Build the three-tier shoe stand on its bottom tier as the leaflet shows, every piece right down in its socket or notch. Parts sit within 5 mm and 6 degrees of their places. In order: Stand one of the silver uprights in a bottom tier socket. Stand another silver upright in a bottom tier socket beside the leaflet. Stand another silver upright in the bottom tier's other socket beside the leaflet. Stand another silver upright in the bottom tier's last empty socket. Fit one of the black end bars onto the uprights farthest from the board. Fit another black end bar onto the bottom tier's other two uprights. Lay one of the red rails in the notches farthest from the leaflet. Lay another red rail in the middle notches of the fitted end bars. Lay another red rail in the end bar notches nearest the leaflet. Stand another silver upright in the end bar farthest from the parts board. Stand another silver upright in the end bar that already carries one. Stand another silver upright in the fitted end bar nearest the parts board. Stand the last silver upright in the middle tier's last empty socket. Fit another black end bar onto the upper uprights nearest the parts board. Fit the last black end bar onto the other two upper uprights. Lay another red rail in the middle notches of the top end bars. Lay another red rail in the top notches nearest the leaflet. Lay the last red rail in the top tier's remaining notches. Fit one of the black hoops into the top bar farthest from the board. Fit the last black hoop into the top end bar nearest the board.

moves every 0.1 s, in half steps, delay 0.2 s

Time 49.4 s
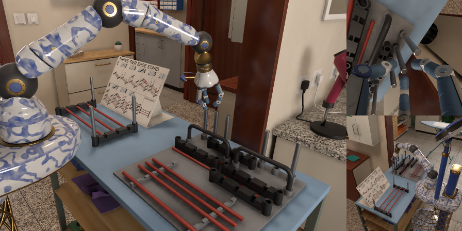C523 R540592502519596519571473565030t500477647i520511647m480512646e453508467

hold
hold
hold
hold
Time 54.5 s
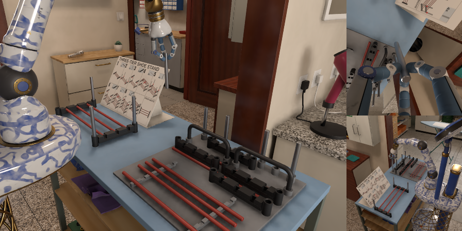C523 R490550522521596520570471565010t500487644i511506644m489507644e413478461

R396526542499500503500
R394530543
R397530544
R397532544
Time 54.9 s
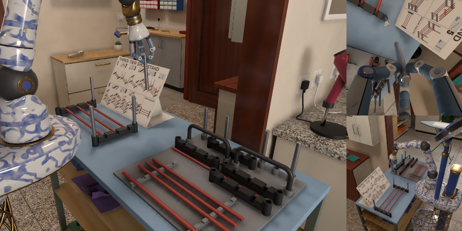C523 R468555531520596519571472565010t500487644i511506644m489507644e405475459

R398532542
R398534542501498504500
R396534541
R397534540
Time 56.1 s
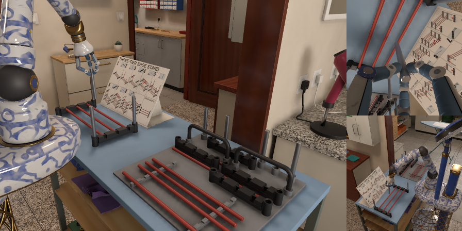C523 R403577556518597518571474565010t500486644i510506644m489506644e389479473

R395532534
R393530533
R394528530499500503500
R397526527
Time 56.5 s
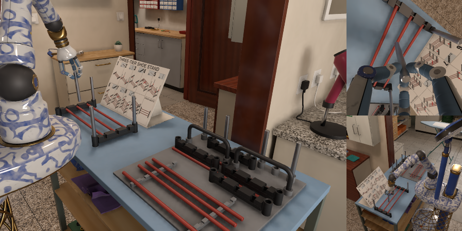C523 R381584563518597518571475565010t500486644i510506644m489506644e381484482

R407524524
R427520517
R455514509
R479506505
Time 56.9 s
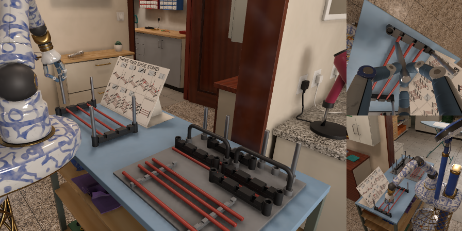C523 R360590569518597516572476565010t500486644i510506644m489506644e372492490

R494500502501498502500
R500498500
hold
hold
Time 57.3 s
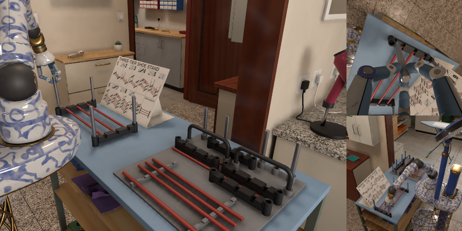C523 R353592571517597517572476566010t500486644i510506644m489506644e369495492

R501500496
R499500490499500503500
R498500488497500503500
R499502490495500504500
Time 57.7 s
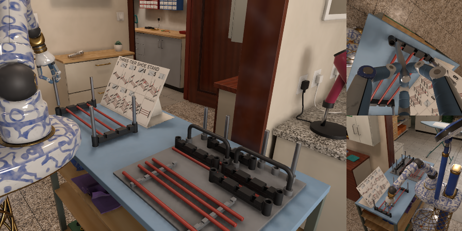C523 R353592570516597517572477566010t500486644i510506644m489506644e369494492

R500506494
R501510496
R501512497
R500512500
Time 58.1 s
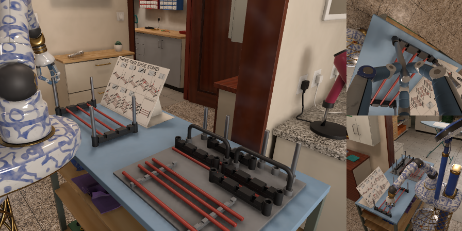C523 R353592568514598515572480566010t500486644i510506644m489506644e370494492

R500510500
R500510500
R500512500
R500512500
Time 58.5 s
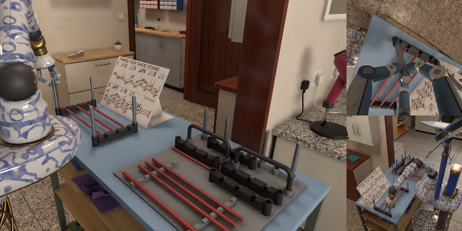C523 R353595568514598514572480566010t500486644i510506644m489506644e369494493

R500510500
R502510499
R502512499
R500512500
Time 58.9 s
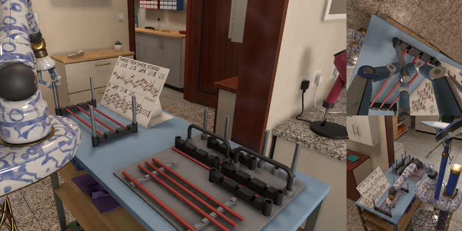C523 R353597568514598514572480566010t500486644i510506644m489506644e369495493

R500508500
hold
hold
Rt500512494i482491488m518490488
Rt500503499i495498498m505497498
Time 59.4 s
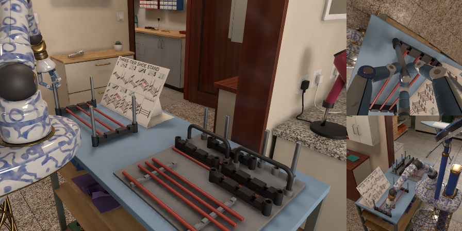C523 R353599568514598515572480566010t500486644i510506644m489506644e369496494

Rt500499500i501500500m499500500
Rt500499500i501501500m499500500
Rt500498500i501501500m499501500
hold
Rt500499499
Rm500500499
R499494498t500498500i502501500m498501500
R499474498t500489502i510506501m490505501
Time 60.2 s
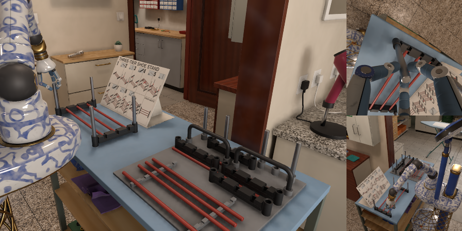C523 R353600568514598514572480566016t500483644i513508645m487508645e369496494

R504458494t500483502i516509501m485509502
R522452484t500481502i518510502m483510502
R545456470i513507501
R570468452m493504500
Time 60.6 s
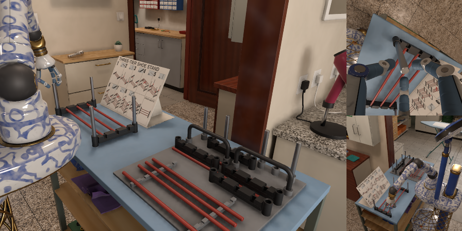C523 R354594567514598515572479566040t500470646i523514646m476514646e370494492

R587480440
R598490436m498501500
R600496435
R600502435
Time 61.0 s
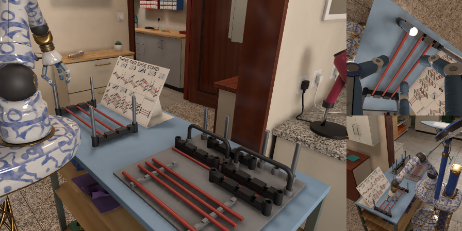C523 R369588557514598515572479566060t500461647i533519647m467519646e377485483

R599504438496502501500
R601508437
R601510437496500501500
R599512438496500501500
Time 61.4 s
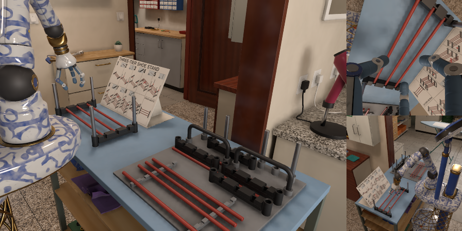C523 R390589544514598515572480566061t500461647i533519647m467519646e385478472

R598514441
R600516440496502501500
R600518440
R600520442496500501500
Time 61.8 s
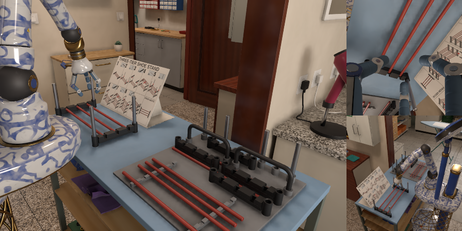C523 R411592532512598514572482567061t500461647i533519647m467519646e392475465

R599522442496500501500
R599524444496500501500
R599526444496500501500
R602528446496500501500
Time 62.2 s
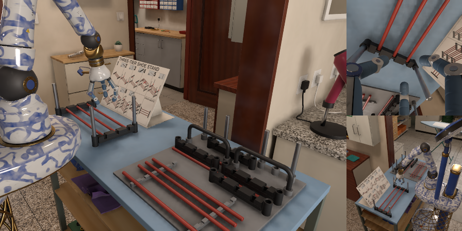C523 R431596520511599512573484567061t500461647i533519647m467519646e399475463

R602530446496500501500
R600530446496502501500
R601530448496502501500
R602530447494500502500
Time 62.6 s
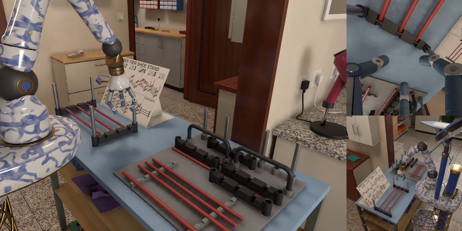C523 R453602509509599509573487567061t500461647i533519647m467519646e410478464

R599530449494500502500
R599528451496500501500
R601526450497500503500
R605526449497500503500
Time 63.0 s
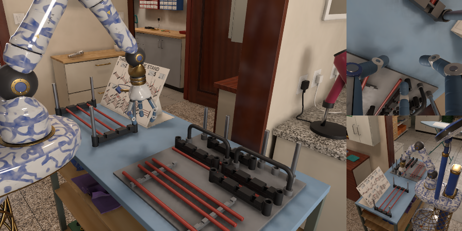C523 R474608498506600506574491567061t500461647i533519647m467519646e424483465

R603524449496500501500
R603522449496500501500
R603520449496500501500
R603518449496502501500
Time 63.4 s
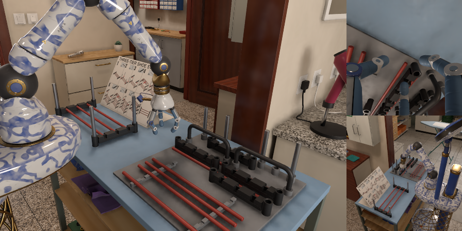C523 R496614488503600504574495567061t500461647i533519647m467519646e439492463

R603514449496502501500
R603512449496500501500
R596512452496500501500
R574510464496500501500
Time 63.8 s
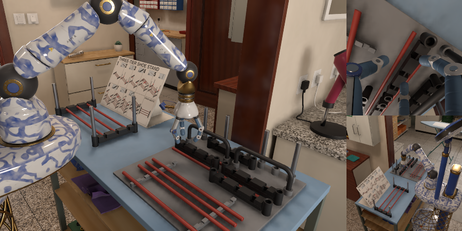C523 R517617477501600501574498567061t500461647i533519647m467519646e453504460

R550506474
R523502488
R507500495499500498500
hold
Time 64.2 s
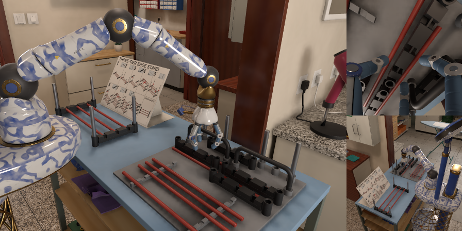C523 R531619470499600500574501567061t500461647i533519647m467519646e462516456

hold
hold
R505522513502500499500
R508542523504500501500
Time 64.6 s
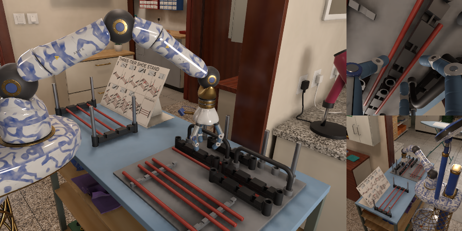C523 R532619470500600499574501567061t500461647i533519647m467519646e462517456

R504548518
R502538506
R498522501
hold
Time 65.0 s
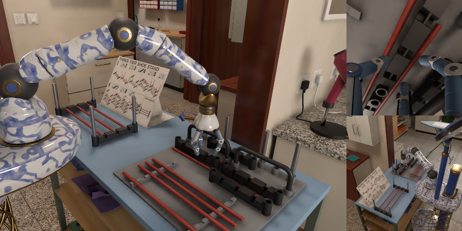C523 R533627473499600501574500567061t500461647i533519647m467519646e465522457

R500500500
Rt500503500i498499500m502499500
Rt500505500i496498500m504498500
Rt500505500
Rt500505500i496498500m504498500
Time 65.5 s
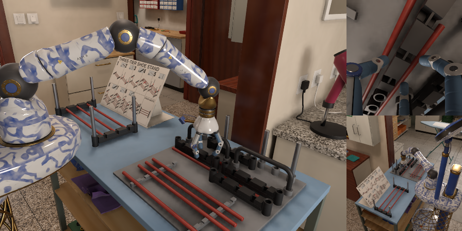C523 R533628473499600501574500567061t500462647i533519647m467519646e465524457

Rt500505500i496498500m504498500
Rt500505500i496498500m504498500
Rt500505500i496498500m504497500
Rt500505500i496497500m504497500
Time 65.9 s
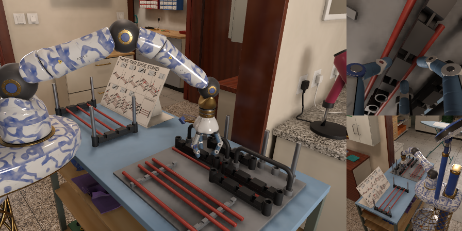C523 R533628473499600501574500567050t500468647i528517647m471517646e465524457

Rt500505500i496497500m504497500
Rt500501500i496497500m504498500
Rt500501500i499499500m501499500
Rt500508497i492495497m508495497
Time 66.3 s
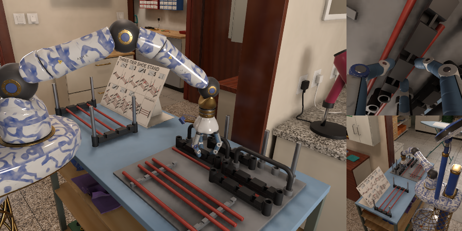C523 R533628473499600501574500567039t500473647i524514647m475514647e465524457

Rt500515494i485491493m515491493
Rt500518492i481488489m520488489
R500498500i485489492m518487491
R500488500t500519492i489488493m511488494
R500478500t500518493i495488496m504488497
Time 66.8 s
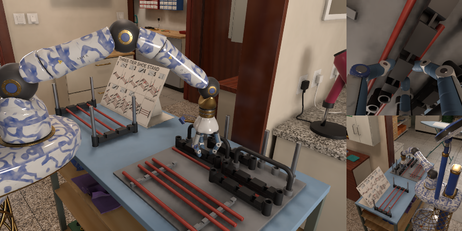C523 R533629473499600501574500567029t500474646i516513644m483513644e465524457

R500472500i497487497m501487498
R500472500i498486496m500486497
R500472500
R500474500t500520491i499486496
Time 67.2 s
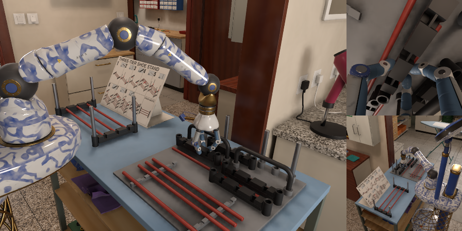C523 R533625473500600501574499567024t500474647i512512643m489512643e464522457

R500480500t500519492i491491494m509491494
hold
hold
hold
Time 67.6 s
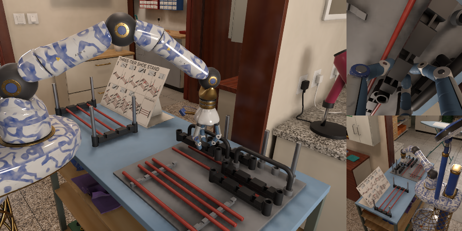C523 R533620473500600501574499567023t500473647i512511643m488511643e463519457

R489476506500510500500
R477452514502518499500i492489494m507489495
R455432528502526499500
R436428541503530501500
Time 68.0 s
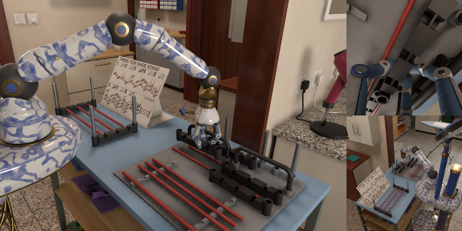C523 R532619473499600501576500565023t500474647i511512643m489512643e462517457

R421430553501532502500
R414440557501530502500
R413448560501530502500
R410450563503530501500
